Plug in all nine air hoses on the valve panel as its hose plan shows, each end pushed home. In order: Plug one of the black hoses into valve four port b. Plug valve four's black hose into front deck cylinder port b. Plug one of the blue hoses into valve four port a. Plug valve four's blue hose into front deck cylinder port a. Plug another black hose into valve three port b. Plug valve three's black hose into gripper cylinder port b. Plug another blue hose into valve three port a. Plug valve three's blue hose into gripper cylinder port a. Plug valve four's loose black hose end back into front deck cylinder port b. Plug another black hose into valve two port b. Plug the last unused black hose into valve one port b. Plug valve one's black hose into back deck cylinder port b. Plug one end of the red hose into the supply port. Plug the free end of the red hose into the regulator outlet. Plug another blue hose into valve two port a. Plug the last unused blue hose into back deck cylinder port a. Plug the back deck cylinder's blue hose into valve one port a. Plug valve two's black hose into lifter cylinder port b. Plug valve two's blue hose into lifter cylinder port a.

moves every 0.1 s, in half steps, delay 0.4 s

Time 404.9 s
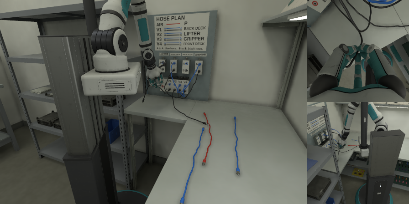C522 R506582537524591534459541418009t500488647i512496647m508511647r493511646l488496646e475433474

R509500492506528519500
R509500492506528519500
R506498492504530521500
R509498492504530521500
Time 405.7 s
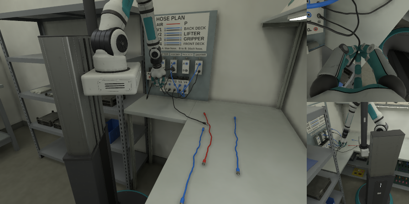C522 R510582535511593534420528448009t500488647i512496647m508511647r493511646l488496647e480433471

R509498492504530521500l500512497
R509498492504530521500
R508498493504528521500r504489494
R509500494503528522500
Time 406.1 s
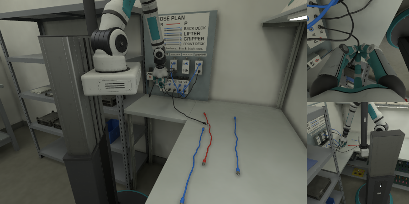C522 R512582534502593536405513471010t500488647i512496647m508511647r493511647l487496647e484434470

R509500494503528522500
R509498494504528521500
R508498493504528521500l501512497
R508498493503526520500
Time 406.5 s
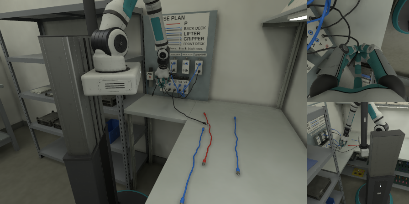C522 R514582533495592539400498493009t500488647i512496647m508511647r493511647l487496647e488435469

R506500495503524520500r503489494
R504500495504518515500
R504498495502512511500
R501498496501506506500
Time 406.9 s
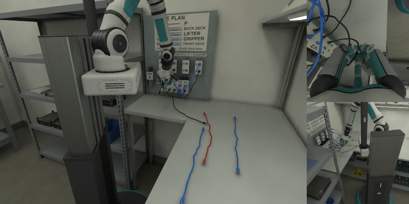C522 R516582532489590543403481515009t500488647i512496647m508511647r493511647l487496647e492436468

R500498497
Rl501512497
Rl502512496
hold
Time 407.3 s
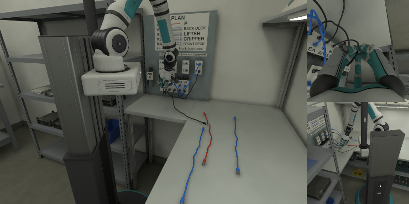C522 R517582532485588545408471526009t500488647i512496647m508511647r493511647l487496647e494437468

hold
R497498498
R494498498
hold
Rr502489494
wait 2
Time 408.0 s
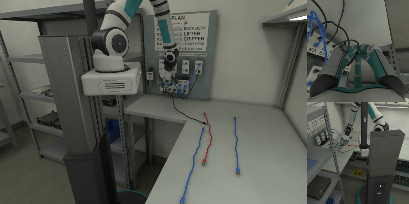C522 R517582532485588545408471526009t500488647i512496647m508511647r493510646l487496647e494437468

R502498497501508506500
R504498495502514511500
R506498495502520517500
R508498496502526521500l503511496
R508500496503526522500
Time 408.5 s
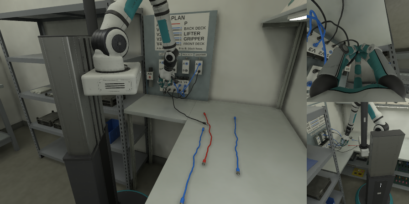C522 R517582532485588546409470527009t500488647i512496647m508511647r493511646l487496647e494437468

R508502493505526524500r502488495
R508500493504528525500
R509498494502526524500
R508500496504526525500
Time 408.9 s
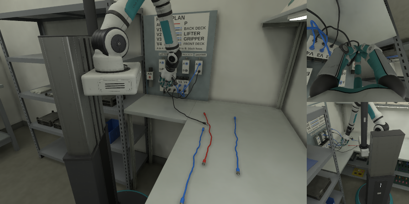C522 R519582532480584550421456543009t500488647i512496647m508511647r493511646l487496647e498439467

R508500496504526525500r501489495
R509500494504526525500
R509500494504526525500
R508500493504524525500
